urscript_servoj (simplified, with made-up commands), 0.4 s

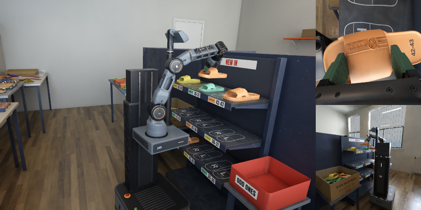R joints -73 13 64 42 98 77, 67 447 1236, -63 23 -75, 2 96 28, 77. Torso joints 399. Base. Camera 1172 -677 1375, -82 50 -27, 52 86 3
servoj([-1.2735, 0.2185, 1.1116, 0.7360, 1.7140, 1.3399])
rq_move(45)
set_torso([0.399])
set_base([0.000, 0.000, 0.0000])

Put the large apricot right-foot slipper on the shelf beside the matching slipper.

servoj([-1.2750, 0.2167, 1.1131, 0.7357, 1.7120, 1.3401])
rq_move(70)
set_base([0.070, -0.003, -0.0934])
